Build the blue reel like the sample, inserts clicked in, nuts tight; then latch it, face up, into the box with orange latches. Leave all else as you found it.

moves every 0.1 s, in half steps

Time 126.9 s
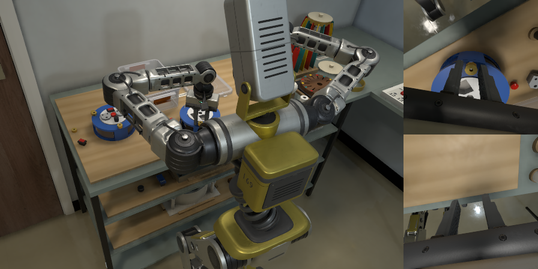C542 R586681532500600500584500554037e651636504 L517701487500600500400501508026e452645455

L500500500500384500500
L500498500500384500500e503486500
L499500502500384500500
L500500500500384500500
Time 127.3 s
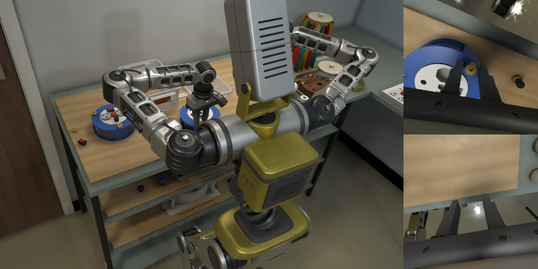C542 R586681532500600500584500554037e651635504 L517701487500600500428500430026e452643455

L500500500498384499500
L500500500498384499500e501488498
L500500500499384502500
L500500500499384502500
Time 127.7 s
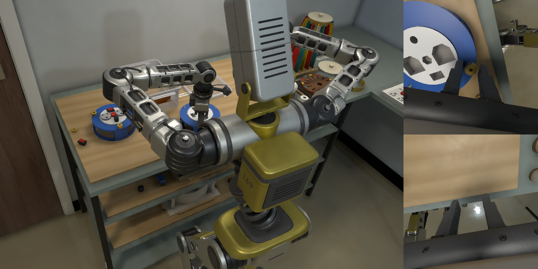C542 R586681532500600500584500554037e651635504 L517701487500600500506500400026e452641455

L500500500500384500500e500486497
L500500500500384500500
L500500500500384500500
L500500500500384500500e504484498
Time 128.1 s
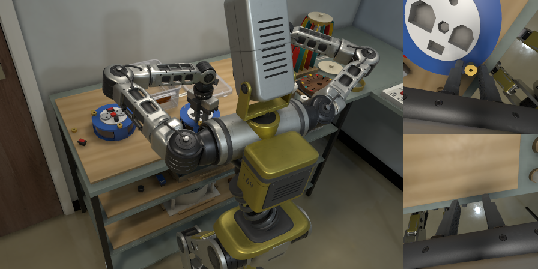C542 R586681532500600500584500554037e651635504 L517701487500600500579500439026e452638455

L500500500500384500500
L500500500498384499500
L500500500498382499500e504482498
L500500500500382500500
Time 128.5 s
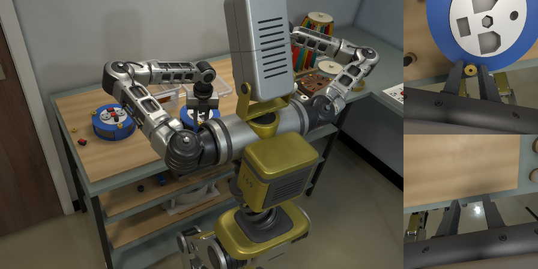C542 R586681532500600500584500554037e651635504 L516701487500600500598500520026e453635454

L500500500500384500500
L500500500500384500500e505482497
L500500500500384500500
L500498500500384500500
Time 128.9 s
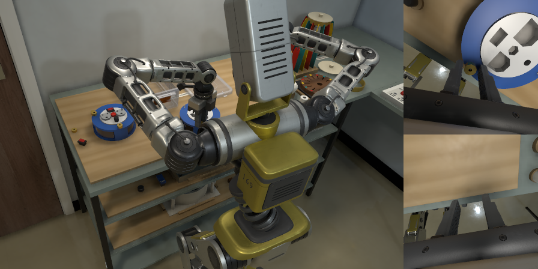C542 R586681532500600500584500554037e651636504 L517701487500600500549500587026e454631454

L500500500498394499500e507482498
L500500500498412499500
L500500500500440500500
L500500500500472500500
